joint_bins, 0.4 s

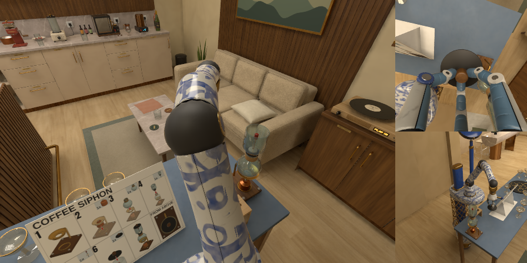R joints -15 28 -47 83 22 78 65, 523 -137 1146, 1 2 -100, -13 -99 -2, 17, tips 0 -18 146, 17 10 146, -10 5 146. Torso joints 585. Base. Camera 19 116 1621, 71 -32 -62, -41 -91 0

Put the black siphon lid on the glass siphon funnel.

148 116 112 104 122 162 142 4 128 128 128 128 128 128 128 128 128 128 128 128 128
